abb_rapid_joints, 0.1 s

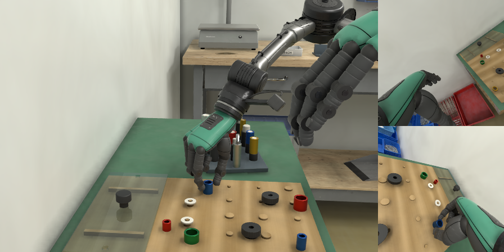R joints 126 44 -121 105 83 -39 30, 572 -92 852, 0 -1 -100, 81 59 -1, 12, tips 15 27 124, 15 64 126, 6 44 74, -10 40 66, -22 39 59. L joints 108 79 -52 122 88 -99 41, 441 295 1094, 0 1 -100, -100 1 0, 96, tips 15 12 123, 21 -106 124, 4 -106 125, -13 -107 122, -28 -104 102. Torso joints 161. Base. Camera 603 702 1227, 1 -95 -31, -100 -1 1
T_ROB_R: MoveAbsJ [126.0,43.9,-120.5,105.5,83.1,-38.8,30.5], vmax, fine, tool0;
T_ROB_R: g_MoveTo 11.7;
T_ROB_R: Set_thumb [15.4,27.3,124.2];
T_ROB_R: Set_index [15.3,64.1,125.9];
T_ROB_R: Set_middle [6.2,43.8,74.4];
T_ROB_R: Set_ring [-10.0,40.1,65.7];
T_ROB_R: Set_little [-21.6,38.9,59.3];
T_ROB_L: MoveAbsJ [108.4,78.6,-52.1,122.4,88.3,-98.7,41.1], vmax, fine, tool0;
T_ROB_L: g_MoveTo 96.0;
T_ROB_L: Set_thumb [15.1,12.0,123.1];
T_ROB_L: Set_index [21.1,-105.7,124.2];
T_ROB_L: Set_middle [4.0,-106.2,125.3];
T_ROB_L: Set_ring [-12.5,-106.9,121.5];
T_ROB_L: Set_little [-28.1,-104.4,102.2];
Set_torso [160.6];
Set_base [0.0,0.0,0.0];

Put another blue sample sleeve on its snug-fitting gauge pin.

T_ROB_R: MoveAbsJ [125.8,43.9,-120.6,105.4,82.9,-38.7,30.4], vmax, fine, tool0;
T_ROB_R: g_MoveTo 5.5;
T_ROB_R: Set_thumb [15.4,31.3,124.2];
T_ROB_R: Set_index [16.3,57.1,125.9];
T_ROB_R: Set_middle [6.1,43.9,74.6];
T_ROB_R: Set_ring [-10.0,40.2,65.2];
T_ROB_R: Set_little [-21.3,39.0,59.4];
